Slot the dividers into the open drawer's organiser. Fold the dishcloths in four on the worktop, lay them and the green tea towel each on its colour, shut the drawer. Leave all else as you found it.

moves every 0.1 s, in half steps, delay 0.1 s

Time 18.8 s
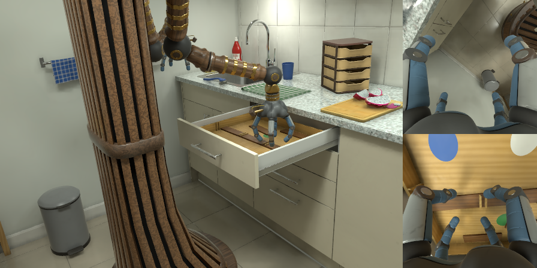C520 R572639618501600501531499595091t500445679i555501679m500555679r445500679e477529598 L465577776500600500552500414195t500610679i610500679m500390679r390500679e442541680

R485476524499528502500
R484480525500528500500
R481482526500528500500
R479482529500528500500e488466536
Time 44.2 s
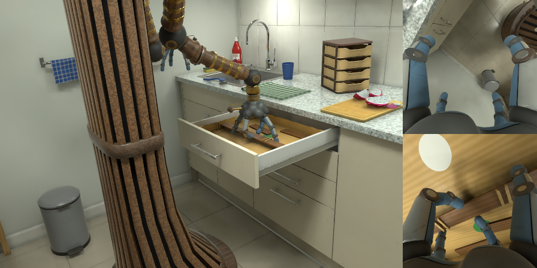C520 R555645643500600500566500575043t500469662i621499675m499531662r383501676e473519609 L465577776500600500552500414195t500610679i610500679m500390679r390500679e442541680

R498480499
R500474497
R500472497
R500472497
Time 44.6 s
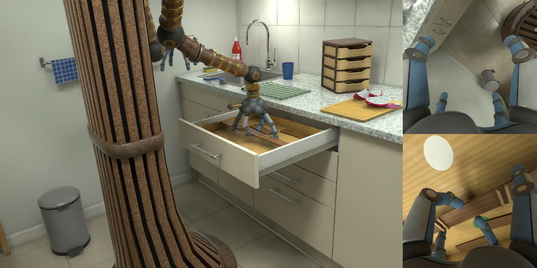C520 R555641643500600500566500575043t500469662i621499675m499531662r383501676e470518610 L465577776500600500552500414195t500610679i610500679m500390679r390500679e442541680

R500470497
R500470497e495484514
R500472497i498501500m503494497
R500472497
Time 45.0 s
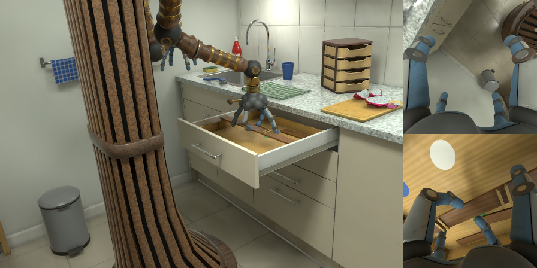C520 R555635643500600500566500575043t500469662i621499675m499531662r383501676e468516611 L465577776500600500552500414195t500610679i610500679m500390679r390500679e442541680

R498472499i497501501
R500472497i496500502
R500478497
R500486497
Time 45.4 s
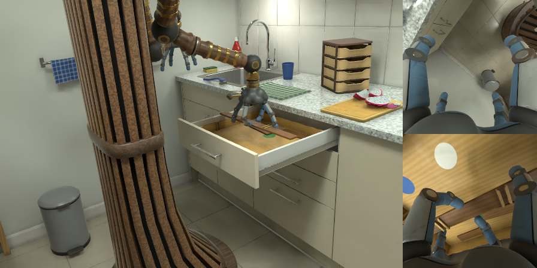C520 R555630643500600500566500575043t500469662i617499676m499531663r383501676e466514612 L465577776500600500552500414195t500610679i610500679m500390679r390500679e442541680

hold
hold
hold
Re505510494
Rt500503498i499501500m504494496e503528472
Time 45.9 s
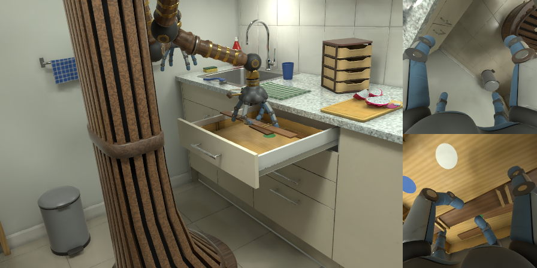C520 R555629643500600500566500575043t500469662i616499677m499531663r383501676e465513612 L465577776500600500552500414195t500610679i610500679m500390679r390500679e442541680

Re503542455
Re507546450
R500498497e511546448
Re515544449
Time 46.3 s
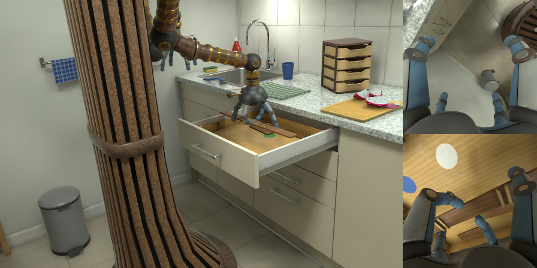C520 R555629643500600500566500575043t500468662i616499677m500531662r384501677e465521604 L465577776500600500552500414195t500610679i610500679m500390679r390500679e442541680

Re518542449
Re522540449
Re524538451
R500498497e528534451
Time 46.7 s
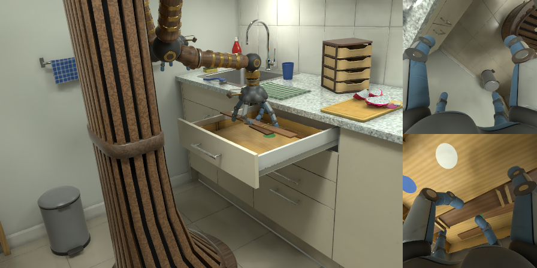C520 R555629643500600500566500575043t500468662i616499677m500531662r384500677e469532589 L465577776500600500552500414195t500610679i610500679m500390679r390500679e442541680

Re531532451
Re534530453
Re536530454
R500498497e538526456
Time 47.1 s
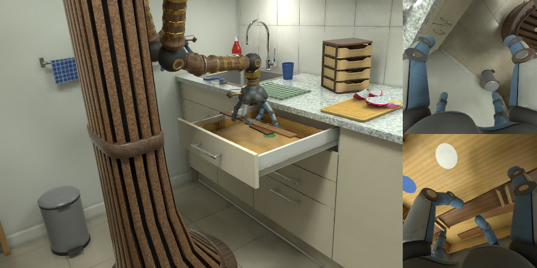C520 R555629643500600500566500575043t500468662i616499677m500531662r384500677e475539578 L465577776500600500552500414195t500610679i610500679m500390679r390500679e442541680

Re538522458
Re540520462
Re540518465
Re539514467
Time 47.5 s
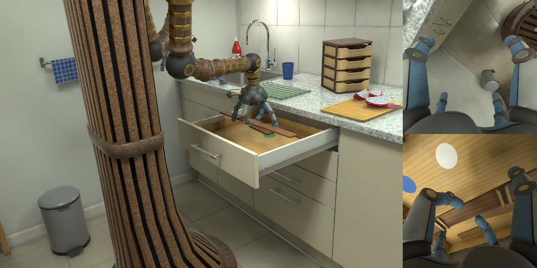C520 R555629643500600500566500575043t500468662i616499677m500531662r384500677e484544568 L465577776500600500552500414195t500610679i610500679m500390679r390500679e442541680

Re537512473
Re535510476
Re531506481
Re526504485
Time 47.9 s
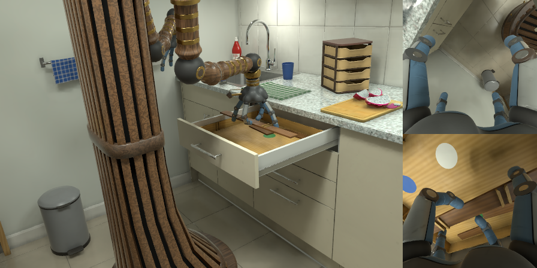C520 R555629643500600500566500575043t500468662i616499677m500531662r384500677e489546562 L465577776500600500552500414195t500610679i610500679m500390679r390500679e442541680

Re524504488
Re519502491
hold
hold
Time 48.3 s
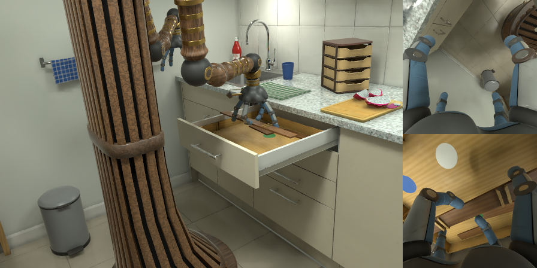C520 R555629643500600500566500575043t500468662i616499677m500531662r384500677e495547558 L465577776500600500552500414195t500610679i610500679m500390679r390500679e442541680

hold
L501498496t500495500i495500500m500505500r505500500
L504498495500502500500t500489500i489500500m500511500r511500500
R500496497501500498500 L509494494500504500500t500489500i488500500m500512500r512500500e481500509
R500496497502500497500 L510494493501506498500t500491500i489500500m500511500r511500500e462500512
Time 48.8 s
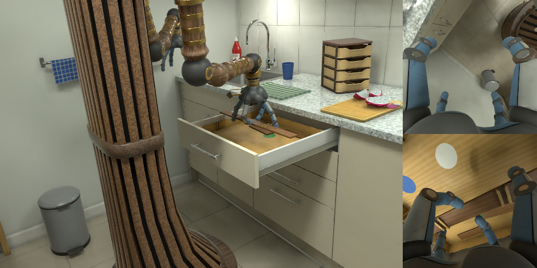C520 R555629643500600500566500575043t500468662i616499677m500531662r384500677e495547557 L466577776500600500551500414183t500601679i601500679m500399679r399500679e441541681

R500494497504500495500 L508498486500506500500t500494500i489500500m500511500r511500500e457498508
R498492496504500495500 L514500481500508500500t500495500i489500500m500511500r511500500e466498505
R498492496505500494500 L521498478500512500500t500494500i489500500m500511500r511500500e476500502
R501494498506500492500 L529498474500516500500t500493500i489500500m500511500r511500500e482500501
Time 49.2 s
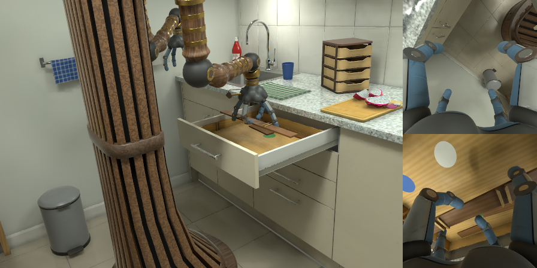C520 R555628643503600502566496575043t500468662i616499677m500531662r384500677e496548554 L468577774499600500547500412162t500593679i589500679m500411679r411500679e434541681

R501492498507500490500 L535498473500518497500t500492500i489500500m500511500r511500500e483498503
R502490497508500489500 L540498470500520497500t500492500i489500500m500511500r511500500e484498501
R501488498509500487500 L542498466500522500500t500491500i488500500m500512500r512500500e487500501
R500488497509500487500 L546498462500524500500t500491500i488500500m500512500r512500500e492500501
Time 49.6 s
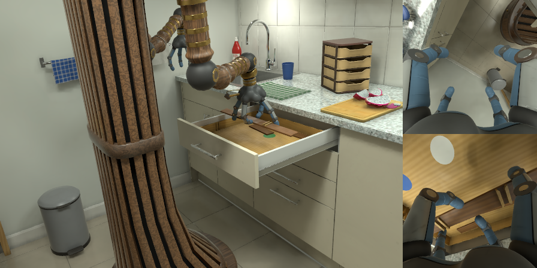C520 R556626643511599507565488575043t500468662i616499677m500531662r384500677e500549546 L476577768500600500534500406139t500583679i575500679m500425679r425500679e431541680

R500486497511500485500e518500461 L548498458498526499500t500491500i488500500m500512500r512500500e494500501
R500486497511500485500e512500464 L551498458498526499500t500491500i488500500m500512500r512500500e496498502
R500488497511500485500e512500467 L552498456498526499500t500489500i488500500m500512500r512500500e499500502
R498486499511500485500 L550498455500526500500t500488500i489500500m500511500r511500500e502500501
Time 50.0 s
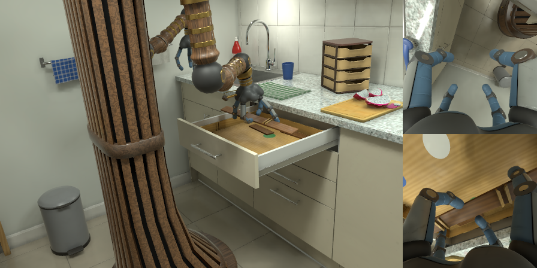C520 R556623644523596515563474573043t500468662i616499677m500531662r384500677e505549534 L488577759499600500513500401109t500570679i559500679m500441679r441500679e429541680

R501486498511500485500 L550498455501528498500t500488500i494500500m500506500r506500500e504500501
R501488498511500485500 L550500455500528497500t500487500i496500500m500504500r504500500e507500500
R500488497511500485500 L550500455498528499500t500497499i495500499m500505499r505500499e509500502
R498486499511500485500 L550498455500526500500t500490497i483500495m500517495r517500495e510498503
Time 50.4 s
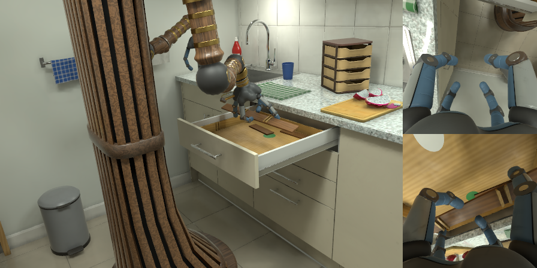C520 R557621644534592522560461570043t500468662i616499677m500531662r384500677e509548527 L499577749500600500492500400085t500554679i550500679m500450679r450500679e431542679

R501488498511500485500 L549498454500526500500t500496500i501500500m500499500r499500500
R501488498512500484500 L547498453498528499500t500492499i494500498m500506498r506500498
R500486497512500484500 L547500453498528499500t500501501i508500502m500492502r492500502
R500486497509500484500 L547500453500526500500
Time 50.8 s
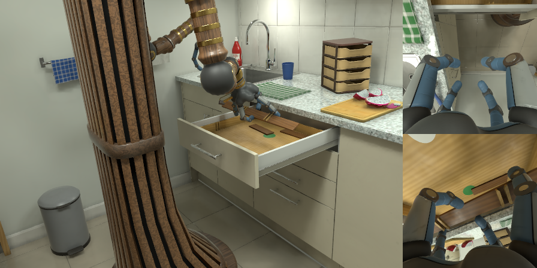C520 R557618645543586528555451567043t500468662i616499677m500531662r384500677e511547522 L509577741500600500474500403073t500548678i544500677m500456677r456500677e433542679

R501488498509500484500 L547498450501526498500
R500488500511500485500 L545498452500526497500e510498507
R501488498511500485500e496498485 L545500452498528499500
R501488498512500484500e488500486 L544500450500528500500
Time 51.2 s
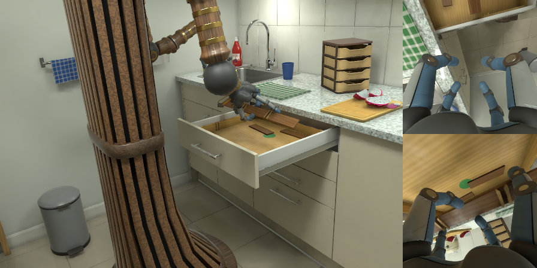C520 R558616645553578534549440563043t500468662i616499677m500531662r384500677e513546518 L519578731500600500455500411079t500550679i549500679m500451679r451500679e435542679

R500488497510500483500 L543500448500528500500
R500488497509500484500 L542498449500526500500
R501488498511500485500 L542498449498526499500
R501488498511500485500 L543500448498526499500
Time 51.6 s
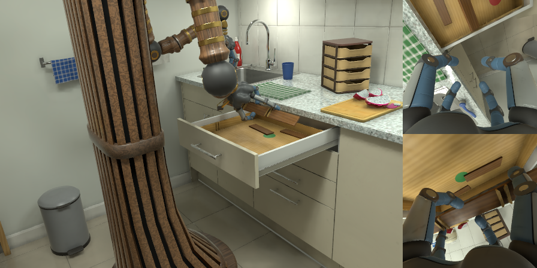C520 R559612645562567540540429557043t500468662i616499677m500531662r384500677e512546514 L530578719499600500435500424079t500550679i549500679m500451679r451500679e440541681

R501488498511500485500 L543500448501528498500
R500488500512500484500 L542500449501528498500e519490519
R500488500510500483500 L541498448498526499500
R501488498509500484500 L541498448498526499500
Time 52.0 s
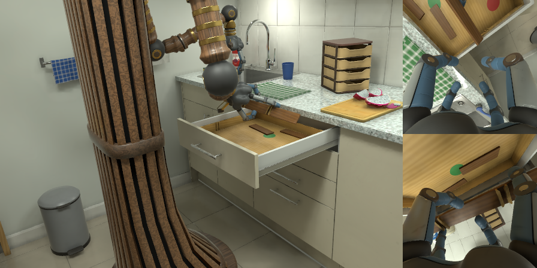C520 R560610646570556545531420551043t500468662i616499677m500531662r384500677e513546513 L540578708500600500421500439079t500550679i549500679m500451679r451500679e444539684

R500488500511500485500 L543500448498528499500
R501488498511500485500 L543500448500528500500
R501490498510500483500 L542500446501528498500
R498490499510500483500 L542500446500526497500e530486517
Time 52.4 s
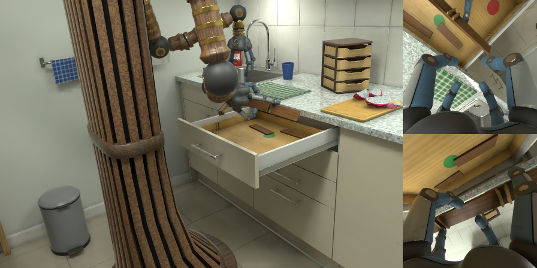C520 R560607646575546548523414546043t500468662i616499677m500531662r384500677e513546513 L548579698499600500411499455079t500550679i549500679m500451679r451500679e449537686

R498488499511500485500 L540500445498526499500
R503488500511502485500 L539500447498528499500
R503488500509502484500 L540500445498528499500
R500488500509500484500 L540500445501526498500
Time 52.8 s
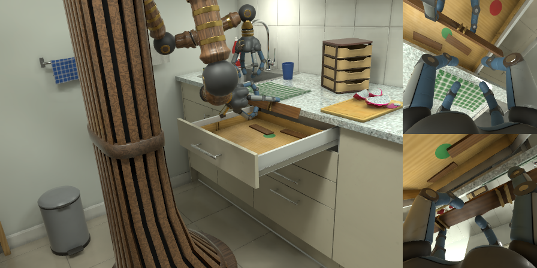C520 R561605647580531551511408538043t500468662i616499677m500531662r384500677e512546514 L558579684500600500403499477079t500550679i549500679m500451679r451500679e459533690

R500488500512500484500e505502511 L540500445501526498500
R500490500512500484500 L537500446498526499500
R500488500511500485500 L538500448498526499500
R503490500508500486500 L534500450498524499500e541480508
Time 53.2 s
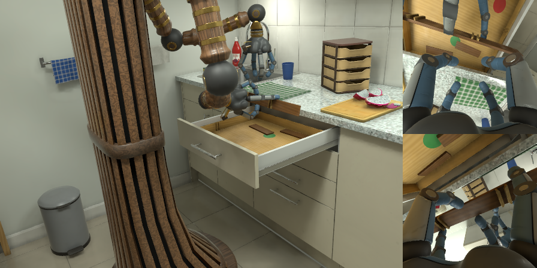C520 R561602647583517553500405531043t500468662i616499676m500531662r384500677e512546516 L567579673499600500400499497079t500550679i549500679m500451679r451500679e469530690

R500490500507500488500e486504512 L529498457498522499500e537480507
R500492500507500490500e480504510 L525498459500520497500e533484502
R500492500507500490500 L522500464500516497500
R498492499506500492500 L518500469500514500500
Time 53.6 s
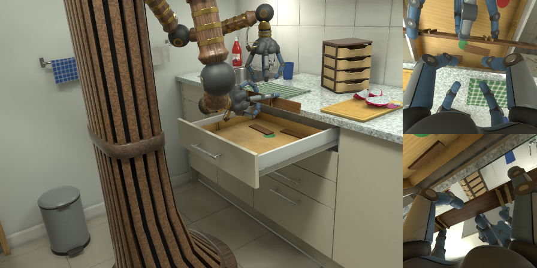C520 R562600647584508553493404526043t500468662i616499676m500531662r384500677e510547517 L574580664500600500401500512079t500550679i549500679m500451679r451500679e475527691

R498494499505500494500 L515498476500512500500
R500496500504500495500 L511500481498508499500
R500496500502500494500 L507500483498506499500
L503498490
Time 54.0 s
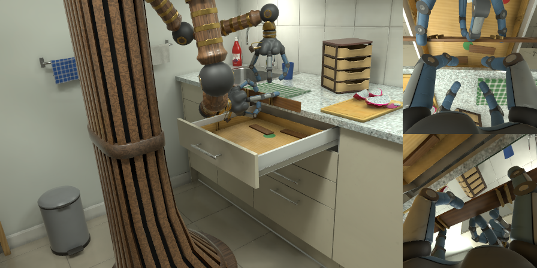C520 R562599647585502553488403523043t500468662i616499676m500531662r384500677e509547519 L577580659500600500402500520079t500550679i549500679m500451679r451500679e479525690

L500498493500504500500
L500498497
hold
hold
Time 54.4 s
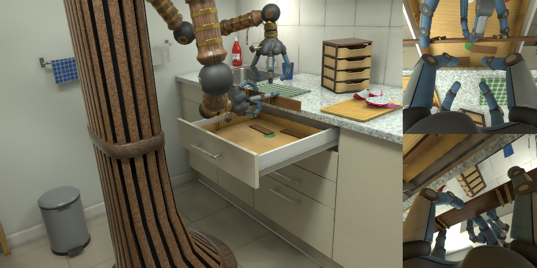C520 R562598647585500553486404522043t500468662i616499676m500531662r384500677e509547519 L578580657500600500403500523079t500550679i549500679m500451679r451500679e481524690

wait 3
L497498498
hold
Rt500504499m501494496 L496498499
hold
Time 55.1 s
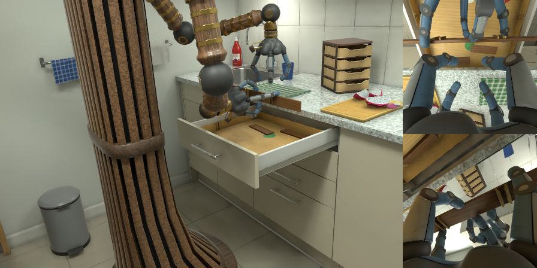C520 R562598647585500553486404522043t500468662i616499676m500531662r384500677e509547519 L578580657500600500403500523079t500550679i549500679m500451679r451500679e481525690

hold
L497500498
L494500498
L490504497
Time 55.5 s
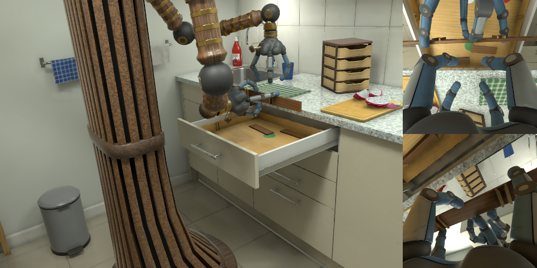C520 R562598647585500553486404522043t500468663i616499677m500530662r384500677e509547519 L578580657500600500403500523079t500550679i549500679m500451679r451500679e480525690

L485506497501498498500
L481508496
L478510496
L476512495
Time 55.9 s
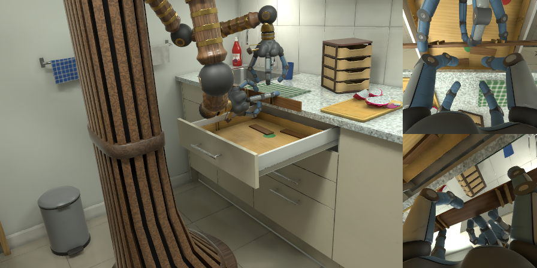C520 R562598647585500553486404522043t500468663i616499677m500530662r384500677e509547519 L574582657500600500403500522079t500550679i549500679m500451679r451500679e476527689

L478512493
L479510492500498500500
Rt500505497m502495498 L478508489
L478506486
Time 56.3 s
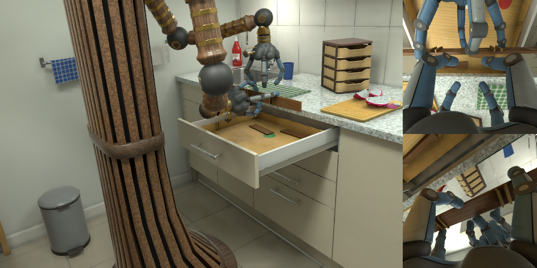C520 R562598647585500553486404522043t500468663i616499677m500530662r384500677e509547519 L570584655501600500402501522079t500550679i549500679m500451679r451500679e472530688

L476506485
L476506485e485508497
L476506485e487506498
L478506486
